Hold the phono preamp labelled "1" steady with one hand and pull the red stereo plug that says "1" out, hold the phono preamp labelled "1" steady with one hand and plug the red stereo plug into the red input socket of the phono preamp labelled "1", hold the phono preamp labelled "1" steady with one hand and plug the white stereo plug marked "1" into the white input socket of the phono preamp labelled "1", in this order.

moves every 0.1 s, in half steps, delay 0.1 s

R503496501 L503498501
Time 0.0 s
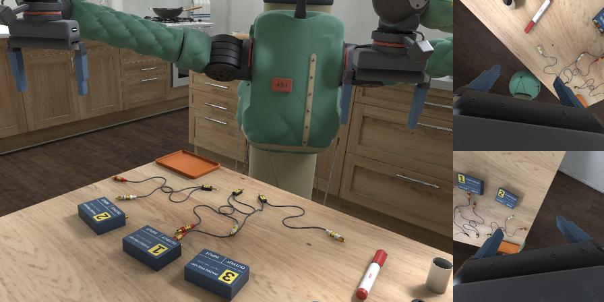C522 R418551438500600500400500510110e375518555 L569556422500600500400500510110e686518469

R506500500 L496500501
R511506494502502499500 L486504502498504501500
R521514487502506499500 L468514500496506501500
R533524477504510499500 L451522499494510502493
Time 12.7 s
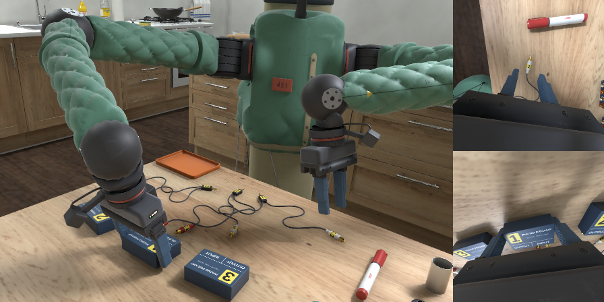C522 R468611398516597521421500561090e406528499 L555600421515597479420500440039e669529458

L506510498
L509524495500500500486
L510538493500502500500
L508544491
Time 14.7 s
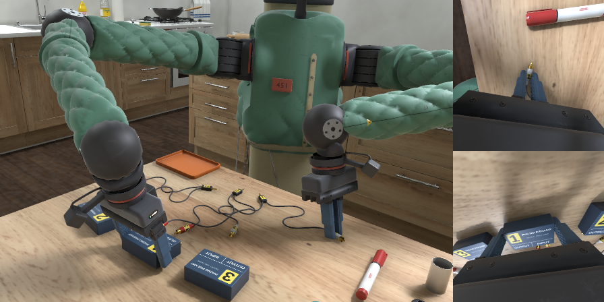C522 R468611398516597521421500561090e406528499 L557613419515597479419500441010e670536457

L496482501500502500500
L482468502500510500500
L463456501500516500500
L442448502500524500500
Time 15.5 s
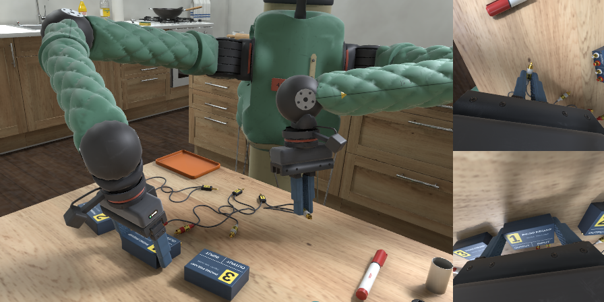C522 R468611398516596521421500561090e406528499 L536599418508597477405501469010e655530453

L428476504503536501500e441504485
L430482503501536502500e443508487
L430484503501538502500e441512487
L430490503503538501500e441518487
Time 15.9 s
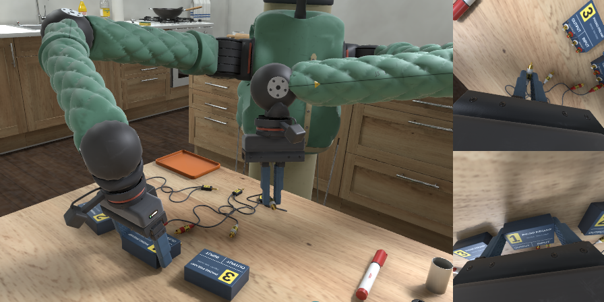C522 R468611398516597521421500561090e406528500 L520595419501597478400501497010e644529451

R503494501 L430494503503536501500e439518488
L430498503502536499500
L430502505502536499500
L430506505503536501500
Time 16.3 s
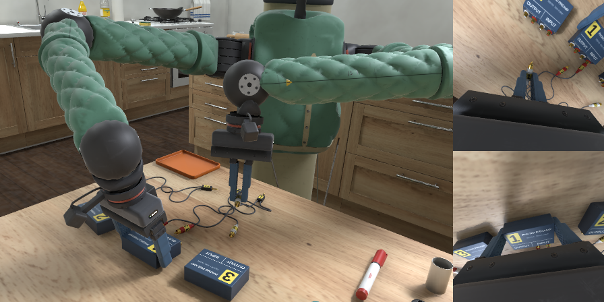C522 R468611398516597521421500561090e406528499 L504595419496598480403501524010e631531449

L432508503503536501500
L432512503502536499500e431526495
L430516505502536499500e430524497
L436518504500532500500
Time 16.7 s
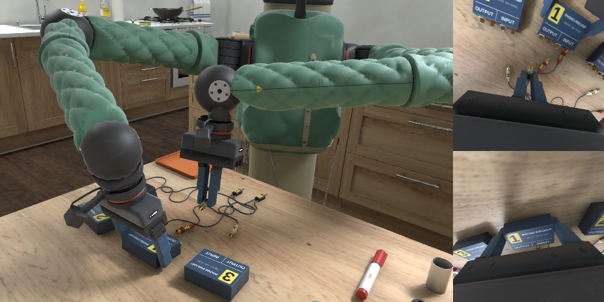C522 R468611398516597521421500561090e407528499 L491598419492598484411501546010e622534448

L445524499500526500500
L460528492500518500500
L476532491500510500500
L489530493
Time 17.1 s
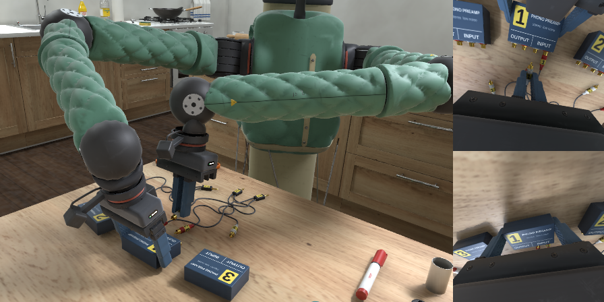C522 R468611398516597521421500561090e407528499 L480604418490599486421501561010e611539448

L497520497
L500512500
L500508500
hold
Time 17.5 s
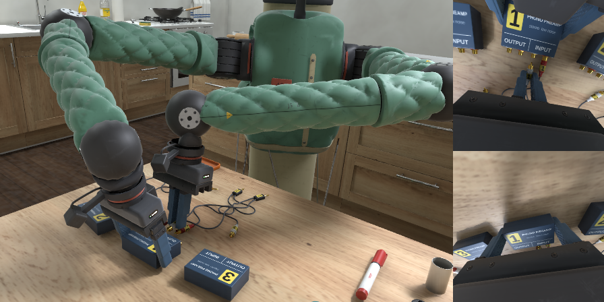C522 R468611398516597521421500561090e406528500 L479609417490599486421501562010e609543447

L503498501
hold
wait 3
L500496500
L499496498499500503500
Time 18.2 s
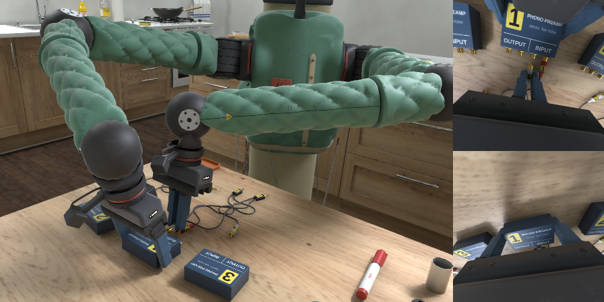C522 R468611398516597521421500561090e407528499 L479610417490599486421501561010e608543447

L497496497497498503500
L496496493494498506500
L493498492490500507500
L493500490490500507500e494510500
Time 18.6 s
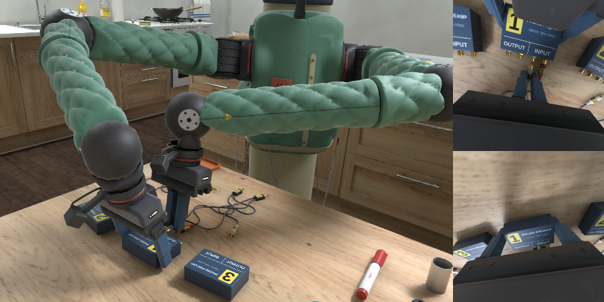C522 R468611398516597521421500561090e407528499 L478610415487598483421500561010e609544447

L489498487492500507500e485508500
L489496485
L489496485497500503500
L489496485495500504500
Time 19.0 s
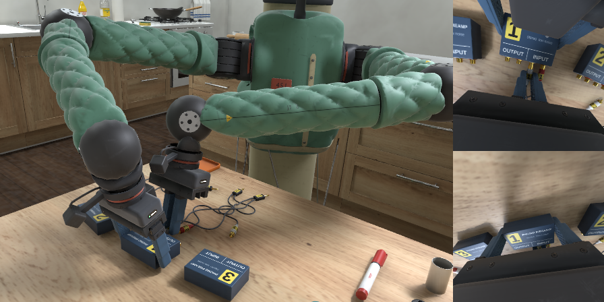C522 R467611397516597520421500561090e407528499 L475610413484597479421500561010e608543447

L491496486493500504500
hold
L501494497
L508494504499500503500
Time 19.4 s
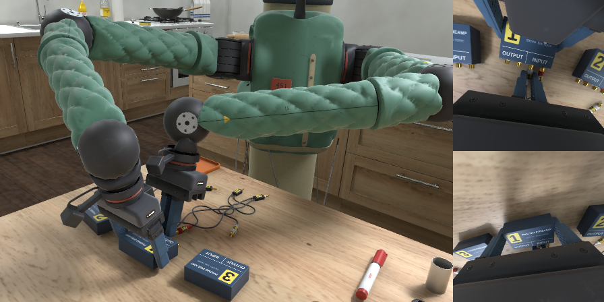C522 R467611397515597520421500561090e407528499 L474610412483596477421501561010e608543447

L509494508500500500500
L509494510502498499500
L507494508
hold
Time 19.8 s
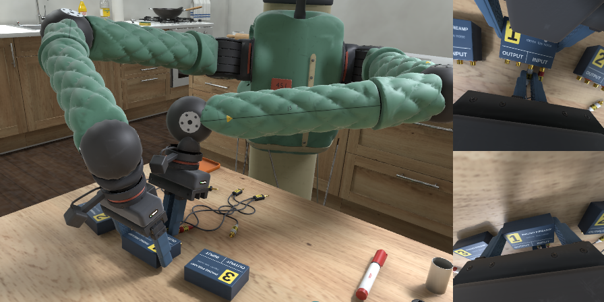C522 R468611398516596521421500562090e407528499 L476610413483596478420500561010e609544447

hold
R498500501 L504496505
R498502501 L501500504
R498504501 L501500502
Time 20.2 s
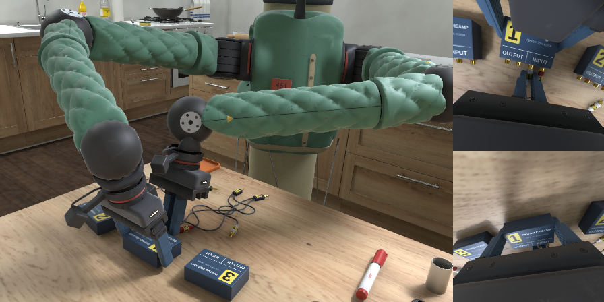C522 R468611398517596521421500562090e407528499 L476611413483596478420500561010e609544447

R500504500499500503518 L501500502500500500510
R500502500 L503498501500500500503
L503496503
hold
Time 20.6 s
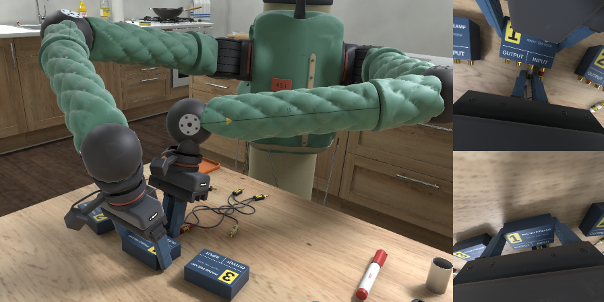C522 R468612398516596521421499562106e407529499 L476611413484596478420500560016e609544447

R503496501
R501488502 L501488502
R501476502 L503478503
R500458500 L506456506e494484502
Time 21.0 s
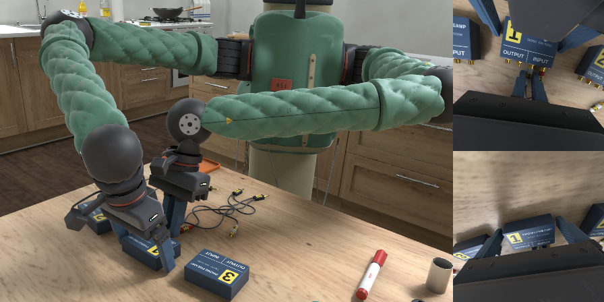C522 R468611398516597521421499562108e407528499 L476610413484596478420500561013e609543447

R502440499 L507436510500500500514
R502418499 L511414513
R500408500 L511406515500500500522
R500420500e515478493 L510418512e497470505
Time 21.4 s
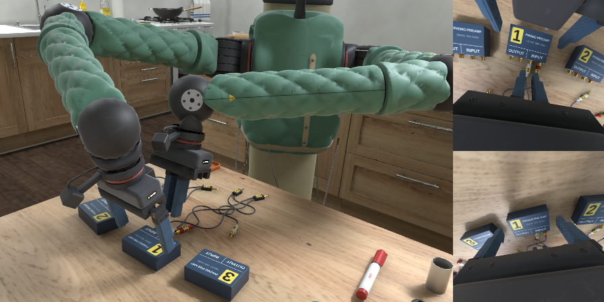C522 R468598397516597521421500562108e407522501 L477596415484596478420500561030e612535448

R502442499e515484489 L507442508e494478506
R503468501e514500485 L506468505
Re510508486
hold
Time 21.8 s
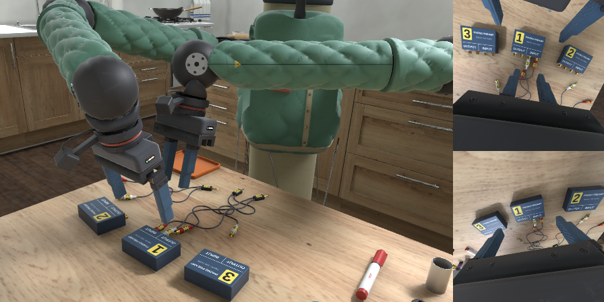C522 R467588397515597521421499562108e407519502 L478586416484596478420500561035e612530449

hold
L501496504
hold
L501494504
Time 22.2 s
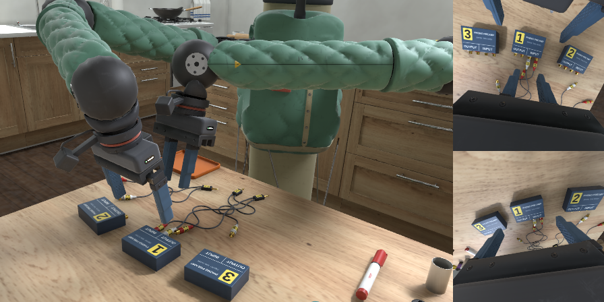C522 R467588397516597521421499562108e407519502 L478586416484596478420500561035e612530449

R503496503
L503496503
hold
hold
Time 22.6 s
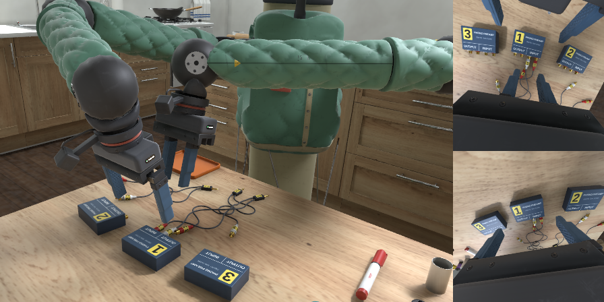C522 R468588397516597521421499562108e407519502 L478585416484596478420500561035e612530449

hold
hold
hold
hold
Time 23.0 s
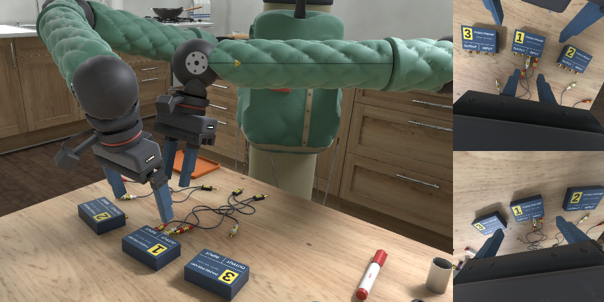C522 R468588397516597521421499562108e407519502 L478585416484596478420500561035e612530449

hold
hold
hold
hold
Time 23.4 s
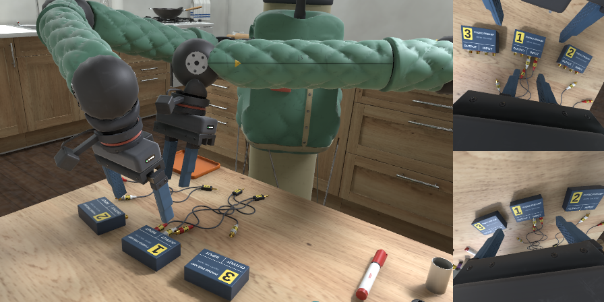C522 R468588397516597521421499562108e407519502 L478586416484596478420500561035e612530449

done
